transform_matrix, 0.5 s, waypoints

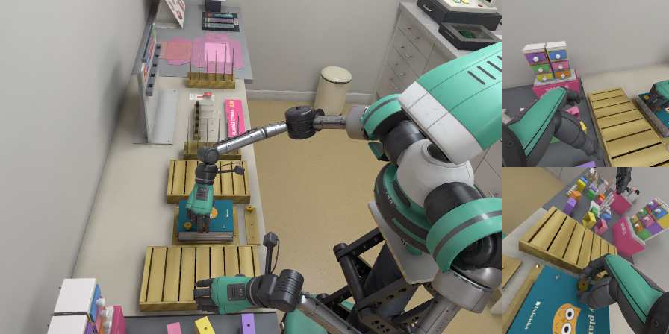R 563 -192 35, -1 -1 -100, 28 96 -1, 19, tips 14 31 125, 24 65 126, 6 64 126, -10 40 66, -21 39 60. L 547 114 171, 0 -56 -83, -100 0 -1, 96, tips 15 12 123, 21 -106 124, 4 -106 125, -13 -107 122, -28 -104 102. Base. Camera 640 631 1001, -18 -73 -65, -98 16 9
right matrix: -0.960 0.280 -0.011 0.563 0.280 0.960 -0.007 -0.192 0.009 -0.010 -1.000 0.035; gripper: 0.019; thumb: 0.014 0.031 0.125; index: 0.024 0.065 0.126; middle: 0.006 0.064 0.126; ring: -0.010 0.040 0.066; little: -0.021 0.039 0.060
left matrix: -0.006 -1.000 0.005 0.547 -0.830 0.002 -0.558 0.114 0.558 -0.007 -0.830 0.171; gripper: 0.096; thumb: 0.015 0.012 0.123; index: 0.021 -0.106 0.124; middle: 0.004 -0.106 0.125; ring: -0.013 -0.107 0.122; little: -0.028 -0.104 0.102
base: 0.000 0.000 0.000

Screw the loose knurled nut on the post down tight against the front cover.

right matrix: -0.586 0.811 -0.008 0.561 0.811 0.586 -0.002 -0.191 0.003 -0.008 -1.000 0.034; gripper: 0.000; thumb: 0.020 0.067 0.108; index: 0.021 0.046 0.119; middle: 0.005 0.046 0.117; ring: -0.010 0.040 0.061; little: -0.021 0.040 0.056
left matrix: -0.006 -1.000 0.005 0.547 -0.830 0.002 -0.558 0.114 0.558 -0.008 -0.830 0.171
